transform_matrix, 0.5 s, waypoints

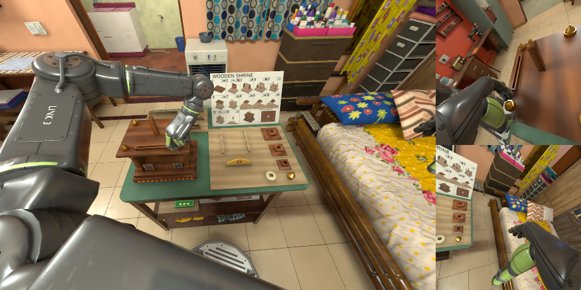R 410 -321 1182, 0 0 -100, 96 -26 -1, 96, tips 15 -12 123, 21 106 124, 4 106 125, -13 107 122, -28 104 102. L 408 272 982, 1 1 -100, 86 -51 0, 32, tips 14 -23 124, 24 -68 125, 7 -70 125, -10 -42 57, -22 -41 52. Base. Head 18 50. Camera 96 23 1417, 61 20 -77, 31 -95 0
right matrix: 0.264 0.964 -0.004 0.410 0.964 -0.264 0.003 -0.321 0.002 -0.005 -1.000 1.182; gripper: 0.096; thumb: 0.015 -0.012 0.123; index: 0.021 0.106 0.124; middle: 0.004 0.106 0.125; ring: -0.013 0.107 0.122; little: -0.028 0.104 0.102
left matrix: 0.510 0.860 0.008 0.408 0.860 -0.510 0.006 0.272 0.009 0.004 -1.000 0.982; gripper: 0.032; thumb: 0.014 -0.023 0.124; index: 0.024 -0.068 0.125; middle: 0.007 -0.070 0.125; ring: -0.010 -0.042 0.057; little: -0.022 -0.041 0.052
base: 0.000 0.000 0.000
head: 0.314 0.874

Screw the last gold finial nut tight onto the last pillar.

right matrix: 0.264 0.964 -0.004 0.410 0.964 -0.264 0.004 -0.321 0.003 -0.005 -1.000 1.182
left matrix: -0.537 0.843 -0.001 0.406 0.843 0.537 0.006 0.271 0.006 0.003 -1.000 0.985; gripper: 0.037; thumb: 0.015 -0.020 0.124; index: 0.024 -0.073 0.125; middle: 0.007 -0.073 0.125; ring: -0.010 -0.039 0.064; little: -0.022 -0.040 0.058
